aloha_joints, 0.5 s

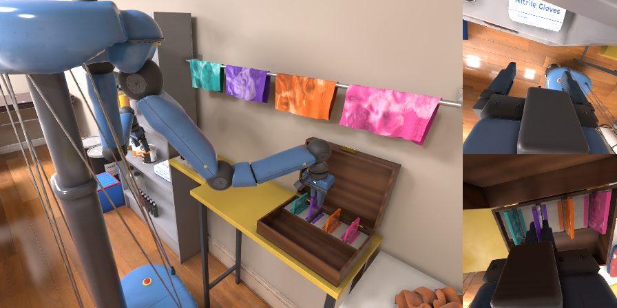R joints 34 28 83 9 -99 -37, 561 -500 120, 25 2 -97, 8 -100 0, 12. L joints 60 -9 119 12 -100 -47, 281 479 53, 25 5 -97, 18 -98 0, 94. Torso joints 755. Base. Camera -179 -928 693, 56 70 -44, 79 -62 1
[1.053, -0.157, 2.075, 0.202, -1.743, -0.821, 1.00, 0.599, 0.493, 1.445, 0.164, -1.734, -0.640, 0.13, 0.755, 0.000, 0.000, 0.000]

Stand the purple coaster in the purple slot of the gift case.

[1.053, -0.157, 2.075, 0.202, -1.743, -0.822, 1.00, 0.596, 0.488, 1.413, 0.163, -1.696, -0.644, 0.00, 0.755, 0.000, 0.000, 0.000]
